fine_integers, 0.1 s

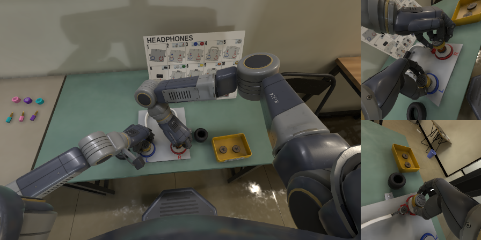R 350 -26 866, 0 0 -100, -71 -70 0, 36, tips 15 22 124, 24 72 125, 6 73 125, -10 43 56, -22 41 51. L 342 114 859, 0 0 -100, -81 58 0, 36, tips 14 -21 124, 24 -72 125, 6 -72 125, -10 -42 56, -22 -42 51. Base. Head -5 60. Camera 100 -4 1456, 50 -5 -87, -9 -100 0
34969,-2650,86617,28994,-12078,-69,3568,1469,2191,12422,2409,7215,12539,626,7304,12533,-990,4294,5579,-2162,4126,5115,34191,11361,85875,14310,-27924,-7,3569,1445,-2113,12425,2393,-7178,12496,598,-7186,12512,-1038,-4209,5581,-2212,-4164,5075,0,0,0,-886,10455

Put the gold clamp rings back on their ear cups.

34209,-1868,85876,29478,-10796,-75,2127,1587,3861,12023,2294,6402,12393,623,6461,12311,-1002,4323,5553,-2122,4125,5119,34171,11373,85824,14300,-27934,-15,2076,1536,-3804,12034,2290,-6390,12321,588,-6369,12284,-1060,-4232,5566,-2176,-4161,5061,-1,-4,0,-882,10437
